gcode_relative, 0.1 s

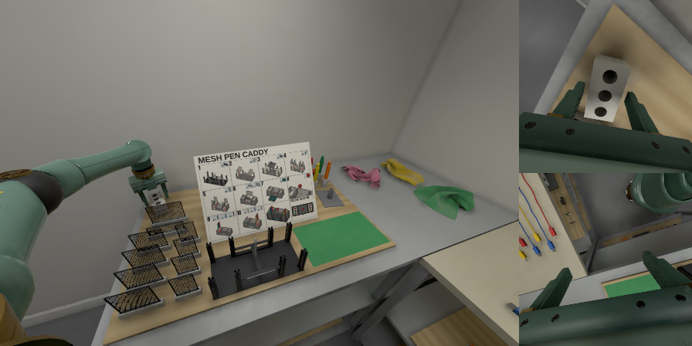R 431 -327 277, -1 0 -100, -57 82 0, 110. L 466 623 68, 0 0 -100, 89 -46 0, 63. Base. Camera 150 35 547, 76 33 -56, 39 -92 0

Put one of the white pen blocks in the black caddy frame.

T2 G91 G1 X-0.1 Y0.3 Z-1.3 A-0.1 B0.2 C0.0 S62.9
